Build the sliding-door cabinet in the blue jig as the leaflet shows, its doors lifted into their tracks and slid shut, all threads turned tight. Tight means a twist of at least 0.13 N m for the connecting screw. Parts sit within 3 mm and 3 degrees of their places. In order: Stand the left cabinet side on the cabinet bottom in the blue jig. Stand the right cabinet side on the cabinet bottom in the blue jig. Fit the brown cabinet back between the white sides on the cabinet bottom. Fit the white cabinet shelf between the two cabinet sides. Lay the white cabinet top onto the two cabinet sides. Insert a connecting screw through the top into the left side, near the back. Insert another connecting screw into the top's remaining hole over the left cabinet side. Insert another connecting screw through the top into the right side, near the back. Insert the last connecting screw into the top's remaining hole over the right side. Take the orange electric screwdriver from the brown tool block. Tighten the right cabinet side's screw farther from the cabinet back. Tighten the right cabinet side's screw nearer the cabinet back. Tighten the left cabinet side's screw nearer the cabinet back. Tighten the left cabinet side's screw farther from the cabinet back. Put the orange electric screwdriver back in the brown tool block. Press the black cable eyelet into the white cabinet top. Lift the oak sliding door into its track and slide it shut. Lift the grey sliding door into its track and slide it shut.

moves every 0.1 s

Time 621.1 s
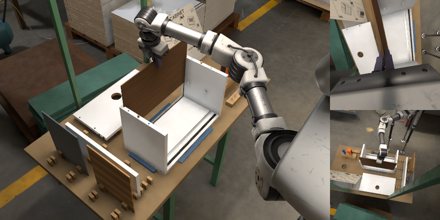C547 R497702493516597518578499437004e565655438

R499543502
R499543503499500500500
R499539502499500499500
R499531501
R499522501
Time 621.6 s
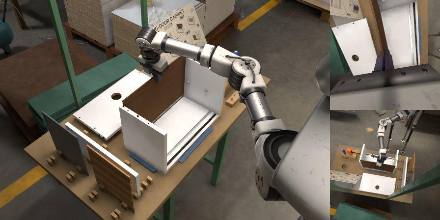C547 R497720493516597518578499437004e567665439

R499515501
R499511501
R499509501
R499508501
hold
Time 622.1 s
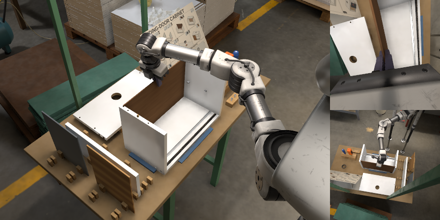C547 R497725493516597518578499437004e567668439

hold
R499502502499500499516
hold
hold
R499502501
R500497500500500500505
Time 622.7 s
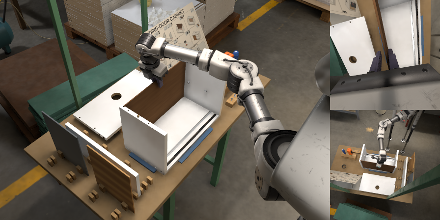C547 R496726494517597517578498437020e566668439

R501484499
R500470498500499500506e501488499
R494461491501496501500e499484500
R485461484502492501500
R475474476503487501500
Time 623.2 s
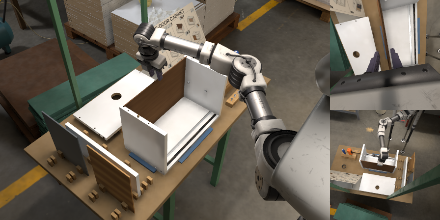C547 R494712491515597520581500442031e566662439

R467490470503483500500
R462499467504480500500
R461500467504480501504
R461499467504480501500
R461499466504480501505
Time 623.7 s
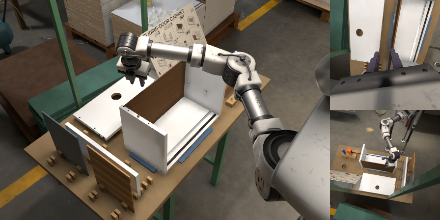C547 R475709475506595530596503471035e560660438

R461499466504480501500
R461499466504480501500
R461499466504480501500
R462499466504480500500
R462499466504480500500
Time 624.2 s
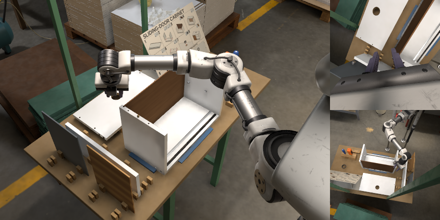C547 R455709458493593537600505507036e550659435

R461499466504480501504
R461499466503480501500
R461499465503480501505
R461499465504480501500
R461499465504481501506
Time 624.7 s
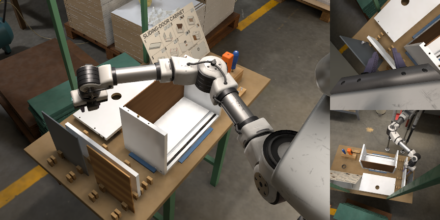C547 R435708440479590538591504542041e537658430

R461498465504480501500
R461499465504480501500
R462499465504481501500
R464499466504482501500
R471499472503484501500
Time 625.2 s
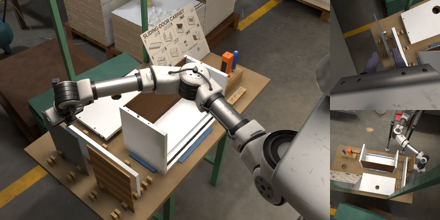C547 R415707423465587535571501570042e523659423

R479499480502488501503
R488499490
hold
hold
hold
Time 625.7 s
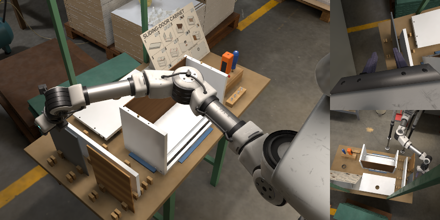C547 R409707418461586532564500577045e519659420

hold
hold
B498498500
B494492500
B488484500
B481475500
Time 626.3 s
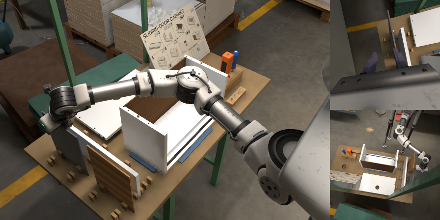C547 R413707419461586532564500577045e523659421

B475468500
B472463501
R501499500500499500500 B470461501
B470461501
B472463500
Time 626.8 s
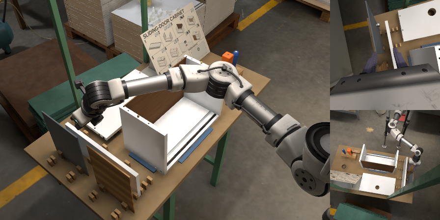C547 R437707424461586532563500578045e546659426

B476468500
B481474500
B487482500
B493491500
hold
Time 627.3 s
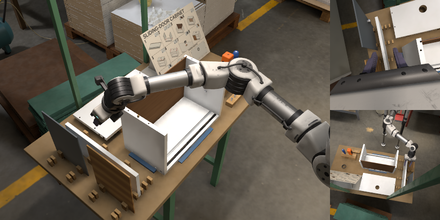C547 R450707427461586532563500578045e560659430

hold
hold
hold
hold
hold
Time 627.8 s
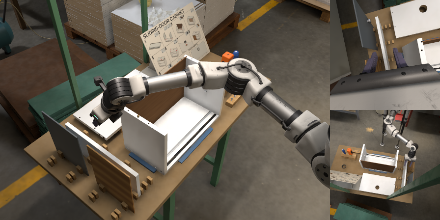C547 R449707427461586532563500578045e560659430

R498514500
R496530500
R494545499
R493551498
R493553499
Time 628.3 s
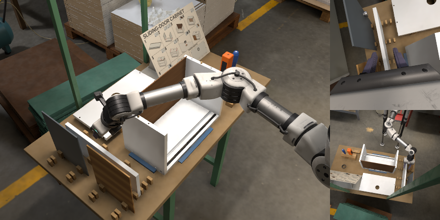C547 R446726426461587532563500578045e558667429

R494551500
R495542499
R496531499
R498516500
R499505500
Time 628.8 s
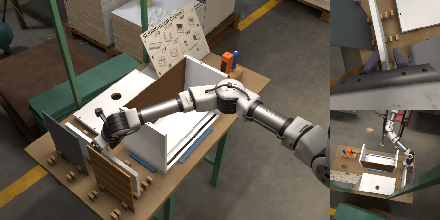C547 R444742426461586532563500578045e555677427

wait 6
R500500501
hold
hold
hold
R495508499500500500492
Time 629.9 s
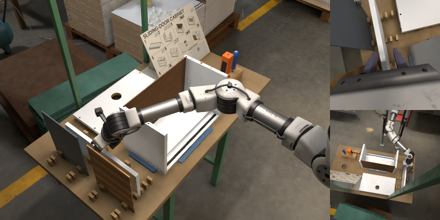C547 R444742427461586532563500578045e555677427

R491515499500500499489
R490519499
R492517501500500500500
R494516502
R495514503
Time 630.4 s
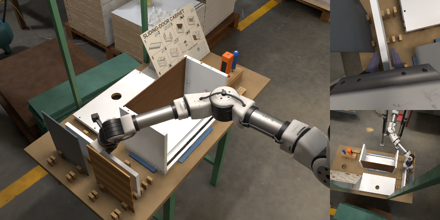C547 R440750427462587532563500578034e551682422

R496509502
hold
hold
R501499500500500500466
hold
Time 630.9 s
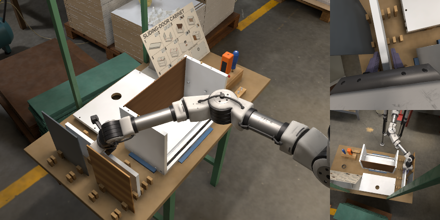C547 R439752427461587531563500578034e550683421

R500500500
hold
hold
hold
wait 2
R500485500
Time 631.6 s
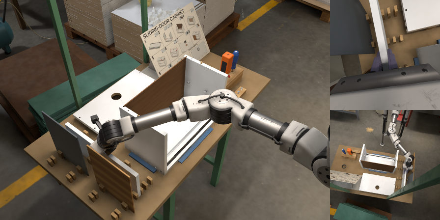C547 R439752427461587531563500578016e550683421

R501470501
R502453503
R504446504
R506442507
R506442507
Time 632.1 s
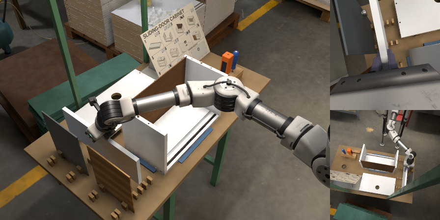C547 R441729429462587531563499578016e553672425

R506442507
R505441505
R505441502500500501500
R504441499
R504441497
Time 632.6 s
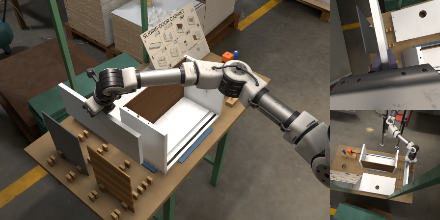C547 R444700431462587531563500578016e556658426

R504443497500499500500
R508450500502495500500
R513461505503490500500
R519477509505486500500
R521491511506483500500
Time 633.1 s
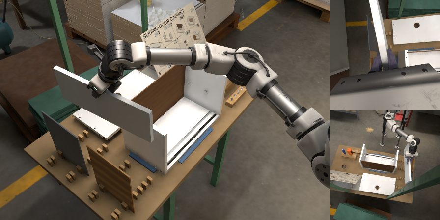C547 R450681433457586529550495587016e561648428

R522498511506482500500
R522499511506482500500
R522498511506482499500
R522498511506481499500
R523498511506482499500
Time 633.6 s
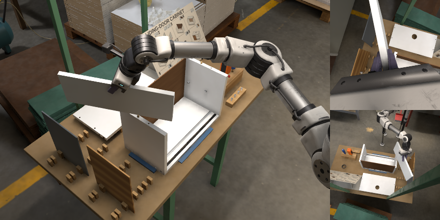C547 R461681438449583522517485597016e577649438

R523499511506482500500
R523498511506482500500
R523499511506482499500
R523499511507482499500
R523499511507482500500
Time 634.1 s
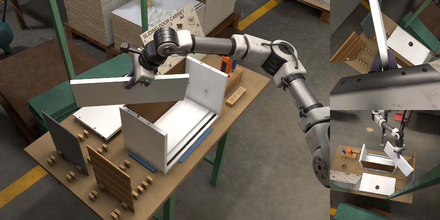C547 R473681443444582513484474595016e592653445

R523499512507482501500
R524500512508483502500
R525502512510484503500
R525504512510485505500
R525505513511485506500
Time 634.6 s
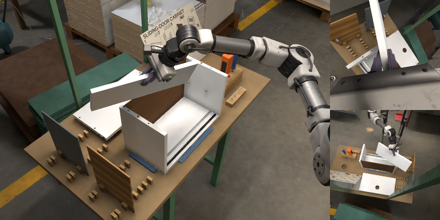C547 R485683449436577507459458581016e608660448

R525506514511486507500
R524507514512488509500
R524508514512489510500
R524509513512489511500
R524509513512489511500
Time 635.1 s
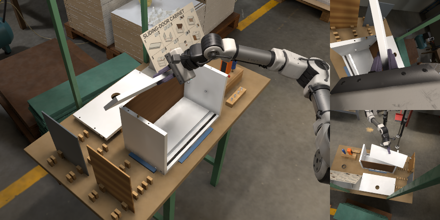C547 R497687456423564507452436560016e628673449

R524509513513489511500
R524508513513490511500
R524509513512490512500
R523509512512491513500
R521510512511494515500
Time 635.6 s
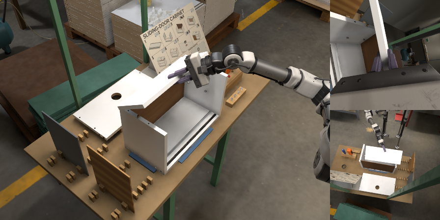C547 R508692461412548503457418537016e644691442

R518510510510497516500
R514511509508500518500
R511510507506503519500
R510510506504504519500
R509510506504505519500
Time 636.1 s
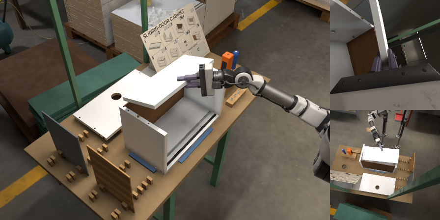C547 R516698466402515510488404525016e653716429

R509509506504505519500
R508509504504504518500
R507507504503503515500
R505505503502503511500
R503502502502502507500
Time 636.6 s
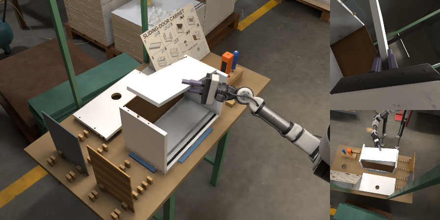C547 R519702468402489517514403520016e649737412

hold
R500498499501500501500
hold
hold
hold
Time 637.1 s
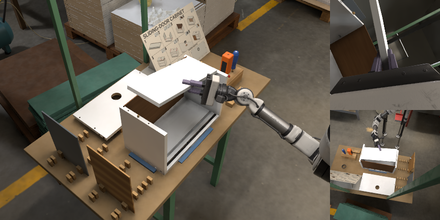C547 R519702468402489517515403519016e648739411

R499512498
R499527498
R499540497500499502500
R499544498
R498545497
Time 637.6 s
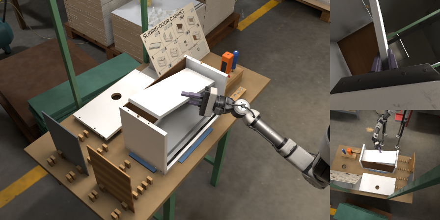C547 R519719468402488516516403520016e642748401

R498542498502500501500
R499535498504500499500
R499529499507500496500
R499526500510500493500
R499525500512500493500
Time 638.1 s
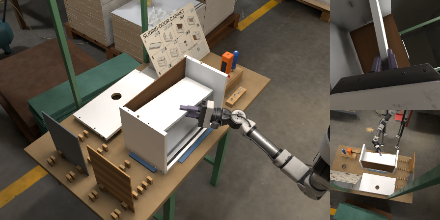C547 R518737468401494515508401509016e637753393

R499521500510500494500
R498517500508500495500
R496511502
R495507503503499500500
R496504502
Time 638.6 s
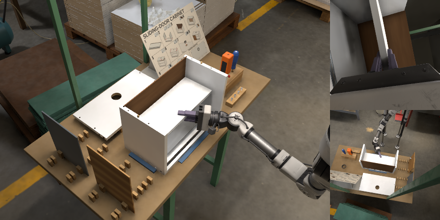C547 R516744469401499515501400500016e636753394

R498503500
hold
R500500499
hold
hold
R500501499500499500516
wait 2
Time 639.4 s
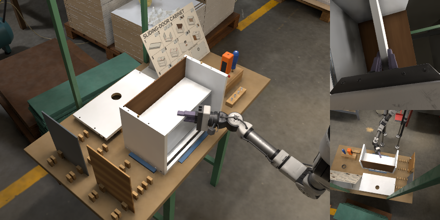C547 R516745469401499515501400500016e636753394

hold
R500500500
hold
R507500501
R521500504
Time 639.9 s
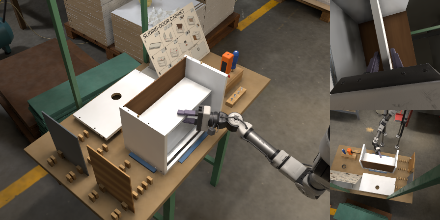C547 R516745469401499515501400500032e636753394

R534499506
R542499507
R538492506498500498500
R529478504494500493500
R518465501491500489500
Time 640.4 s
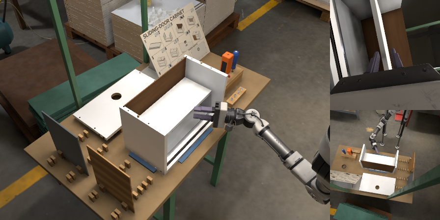C547 R534742471401503515497400503032e645752390

R510456499489500486500
R504452498489500485500
R503451497488500485500
R503452497488500485500
R502455495488500485500
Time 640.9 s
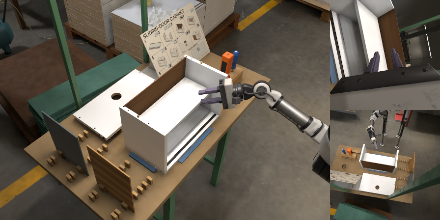C547 R538718470406532511472407523032e664727413

R498460494489501484503
R495467492491502484500
R491475490492503483506
R488484489493504483500
R484491488494504482511
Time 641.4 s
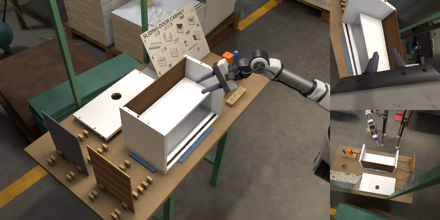C547 R535704466420559507448424539038e663698432

R482497487496504482500
R481501486497504482504
R481503485497505481500
R480502485497505481504
R480501485497505482500
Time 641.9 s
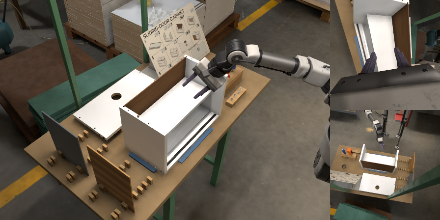C547 R525704459444583508430448549051e646675444

R480501485496504482505
R481501485496504482500
R481501484497504481504
R481500484497505481500
R481500484497505482504
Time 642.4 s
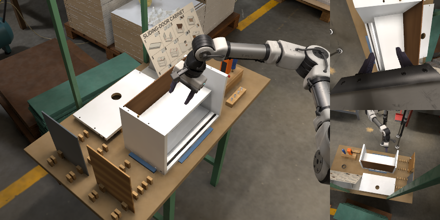C547 R515704451475597505421476557060e620660449

R482500485497504483500
R484500487498503484500
R488499489498503487500
R492499493499502492500
hold
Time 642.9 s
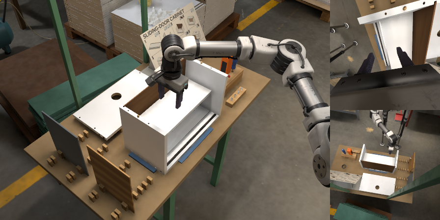C547 R508704445499600501422499563064e599653446

R500500500500500500503
hold
R500500500
hold
hold
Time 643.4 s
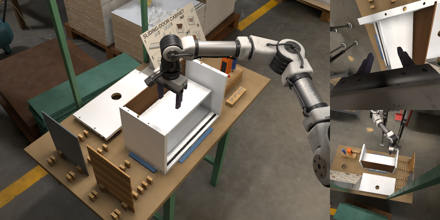C547 R508704445499600501422499563067e599653446

B503500500
B510498500
B521495500
B533492500
B543489500
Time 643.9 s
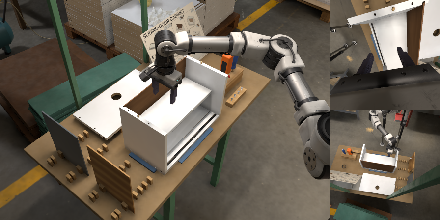C547 R502704453499600501422498563067e594653452

B552487500
B559486500
B564485500
B567484500
B568483500
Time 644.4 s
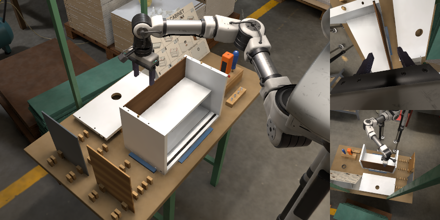C547 R482704479499600501422499563067e575653477

R500500500 B567483499
B564484499
B560486500
B553487500
B545489500
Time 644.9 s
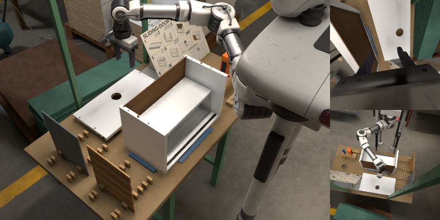C547 R463704505499600501422499563067e555653503

B535491500
B524494500
B512497500
hold
hold
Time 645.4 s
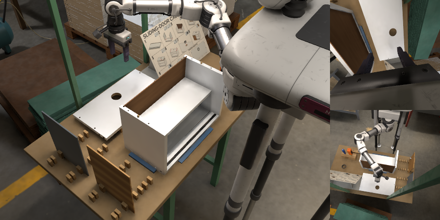C547 R458704512499600501422499563067e548653512

hold
hold
hold
hold
R499501501
R492510506
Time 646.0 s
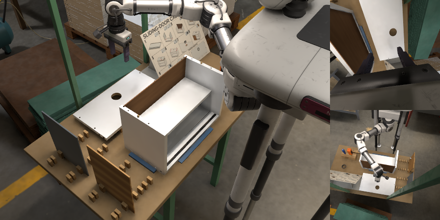C547 R458704512499600501422499563067e548653512

R483520512
R475530518
R472536521
R472541521500500500500
R474544520
